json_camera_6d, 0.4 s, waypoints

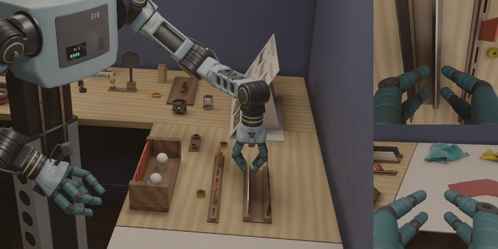R -208 168 1213, 81 53 24, -3 44 -90, 24, tips 19 -20 131, 19 20 131, -19 20 131, -19 -20 131. L 180 115 1573, 0 90 44, -99 -5 9, 15, tips 18 16 131, 19 -15 131, -19 -15 131, -19 15 131. Base. Camera 895, 1 -90 -44
{"right": {"position": [-0.208, 0.168, 1.213], "rotation": [0.584, -0.721, -0.372, -0.027, 0.440, -0.897], "gripper": 0.024, "thumb": [0.019, -0.020, 0.131], "index": [0.019, 0.020, 0.131], "middle": [-0.019, 0.020, 0.131], "ring": [-0.019, -0.020, 0.131]}, "left": {"position": [0.180, 0.115, 1.573], "rotation": [-0.106, 0.434, -0.895, -0.994, -0.049, 0.094], "gripper": 0.015, "thumb": [0.018, 0.016, 0.131], "index": [0.019, -0.015, 0.131], "middle": [-0.019, -0.015, 0.131], "ring": [-0.019, 0.015, 0.131]}, "base": [0.000, 0.000, 0.000]}

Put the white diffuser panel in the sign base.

{"right": {"position": [-0.208, 0.168, 1.213], "rotation": [0.584, -0.722, -0.371, -0.027, 0.440, -0.898], "gripper": 0.024, "thumb": [0.019, -0.021, 0.131], "index": [0.019, 0.020, 0.131], "middle": [-0.019, 0.020, 0.131], "ring": [-0.019, -0.020, 0.131]}, "left": {"position": [0.179, 0.133, 1.582], "rotation": [-0.107, 0.433, -0.895, -0.994, -0.048, 0.095], "gripper": 0.015, "thumb": [0.018, 0.015, 0.131], "index": [0.019, -0.015, 0.131], "middle": [-0.019, -0.015, 0.131], "ring": [-0.019, 0.015, 0.131]}, "base": [0.000, 0.000, 0.000]}
